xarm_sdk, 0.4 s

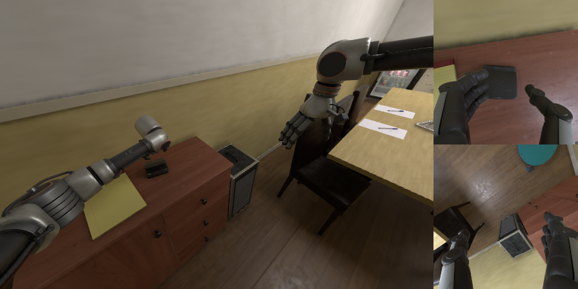R 508 -384 354, 0 0 -100, 0 100 0, 126, tips 0 -75 145, 23 74 147, 0 74 147, -23 74 147. L 814 179 136, 47 13 -87, 26 -97 0, 66, tips 0 44 145, 23 -39 147, 0 -39 147, -23 -39 147. Base. Camera 136 -16 646, 79 -15 -59, -18 -98 0
right.set_servo_cartesian([507.7, -383.7, 353.7, -180.0, 0.1, 180.0])
right.set_gripper_position(850)
right.move_thumb(0.0, -75.3, 145.1)
right.move_index(23.0, 73.6, 146.7)
right.move_middle(0.0, 73.6, 146.7)
right.move_ring(-23.0, 73.6, 146.7)
left.set_servo_cartesian([813.6, 178.6, 136.3, 179.9, -29.4, 15.2])
left.set_gripper_position(442)
left.move_thumb(0.0, 44.3, 145.3)
left.move_index(23.0, -39.0, 146.9)
left.move_middle(0.0, -39.0, 146.9)
left.move_ring(-23.0, -39.0, 146.9)
base.move(0.0, 0.0, 0.0)

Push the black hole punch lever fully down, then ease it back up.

right.set_servo_cartesian([507.6, -383.7, 353.7, -180.0, 0.1, 180.0])
left.set_servo_cartesian([813.7, 178.5, 132.7, 179.7, -29.8, 15.4])
left.set_gripper_position(407)
left.move_thumb(0.0, 39.9, 145.1)
left.move_index(23.0, -38.0, 146.9)
left.move_middle(0.0, -38.0, 146.9)
left.move_ring(-23.0, -38.0, 146.9)
base.move(-0.1, -0.1, 0.0)
